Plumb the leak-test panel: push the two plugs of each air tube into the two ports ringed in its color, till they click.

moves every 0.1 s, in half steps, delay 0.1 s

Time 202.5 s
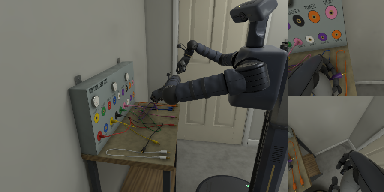C521 R564579576486585450460542582011t517528606i517566608m506543574r490540566l478539560e653560599 L518618541495592538599501511001t517465606i518443607m507455562r490457556l478458551e528572446

L529474481
L531476480500498500500
L531476480e493488493
L531474480500500500500
L528474480
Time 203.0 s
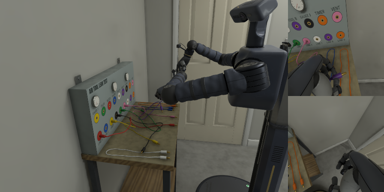C521 R564579576486585450460542582011t517528606i517566608m506543574r490540566l478539560e653560599 L527611536494592539599501512001t517465606i518443607m507455562r490457556l478458551e527570444

L527476481
L524480484
L515488490
hold
hold
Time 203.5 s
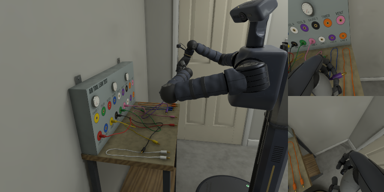C521 R565579576486585450460542582011t517528606i517566608m506543574r490540566l478539560e653560599 L532606532494592538599501512001t517465606i518443607m507455562r490457556l478458551e526569443

hold
hold
hold
L497486500501494493500
L492472500504484487500
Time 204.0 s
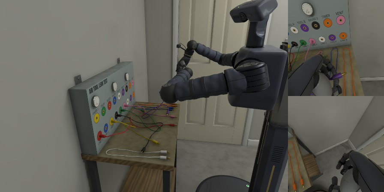C521 R564579576486585450460542582011t517528606i517566608m506543574r490540566l478539560e653560599 L532606532495592538599500512001t517465606i518443607m507455562r490457556l478458551e526569444

L475474500508470477500e499494501
L459486502514458466500e496486499
L446500501518450462500e496498490
L441512501524448462500t502486492i503513492e501520487
L438520501526448464500t502484491i503515491
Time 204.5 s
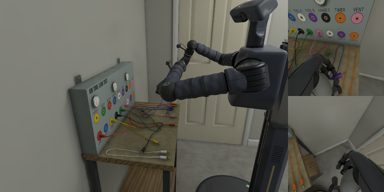C521 R565579576486585450460542582011t517528606i517566608m506543574r490540566l478539560e653560599 L523602532504587550585471544001t517465606i518443607m507455562r490457556l478458551e526570442

L438520501529448467500t503482489i504517489
L441522501532446470500t503479487i504519487
L439522502535446473500t503477485i505521485
L436522502538448478500t503476484i505522484
L432520504538448481500t503475483i505523483
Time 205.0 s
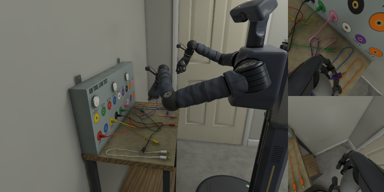C521 R565579576486585450460542582011t517528606i517566608m506543574r490540566l478539560e653560599 L505607534496567574543434562001t517464606i518443608m507455562r490457556l478458551e529581438

L424516507538450484500t504475483
L420514511535456490500
L432508512524470495500
L455502509513484498500
L479498505506494500500
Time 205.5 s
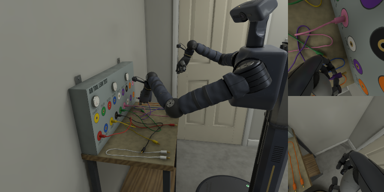C521 R564579576486585450460542582011t517528606i517566608m506543574r490540566l478539560e653560599 L485610537472545585512414550000t517464606i519442608m507455562r490457556l478458551e532585438

Lt503479486i505521485m500499500
Lt502483490i503518489m500499499r500499499l500499499
Lt502487493i503514492m500499498
L500500500t502488493i503513492m500500499r500500499l500500499
L493498499499500499500l501501500
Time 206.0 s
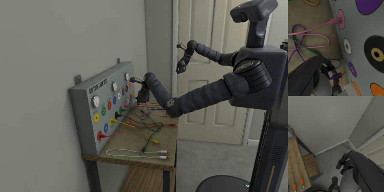C521 R564579576486585450460542582011t517528606i517566608m506543574r490540566l478539560e653560599 L484610537470544585512413549001t517464606i518442608m507454561r490456555l477457550e532585439

L486494497499502496500t502487492m500500501r500501501
L487496499
L489500500t502487493m500500501l500500501
L492498503
L492498503
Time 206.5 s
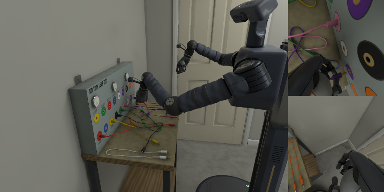C521 R564579576486585450460542582011t517528606i517566608m506543574r490540566l478539560e653560599 L481610537472545585510413549001t517465606i518442608m507454562r490457556l478458551e531583440

hold
hold
hold
L499502499
L496502499500500497500
L496502499
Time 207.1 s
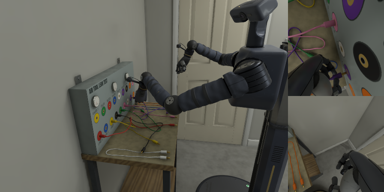C521 R565579576486585450460542582011t517528606i517566608m506543574r490540566l478539560e653560599 L479610537472545585510413549001t517465606i518442608m507454562r490457556l478458551e531583441

L494500500
L493500502
L493498502
L493500502
L493500502t502485492i503515492
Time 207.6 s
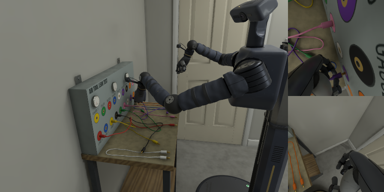C521 R565579576486585450460542582011t517528606i517566608m506543574r490540566l478539560e653560599 L478610538473545585509413549001t517464606i518442608m507454562r490457556l478458551e531582441

Lt503483490i504517490
Lt503480488i504519487
Lt504478485i505522484
Lt505475483i506524482
Lt505473481i506525480
